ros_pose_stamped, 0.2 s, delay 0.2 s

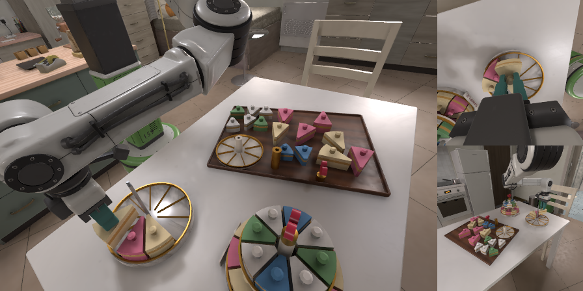R 555 -443 122, 0 0 -100, -100 4 0, 16. Base. Camera 894 -450 484, -50 56 -66, 80 60 -10
pose: {position: {x: 0.5553, y: -0.4429, z: 0.1222}, orientation: {x: 0.694, y: -0.720, z: -0.001, w: 0.000}}
gripper: {position: 0.0164}
base: {forward: 0.0000, left: 0.0000, turn_left: 0.000}

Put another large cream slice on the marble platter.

pose: {position: {x: 0.5556, y: -0.4431, z: 0.0867}, orientation: {x: 0.691, y: -0.723, z: -0.001, w: 0.000}}
gripper: {position: 0.0117}
base: {forward: 0.0001, left: 0.0000, turn_left: 0.000}
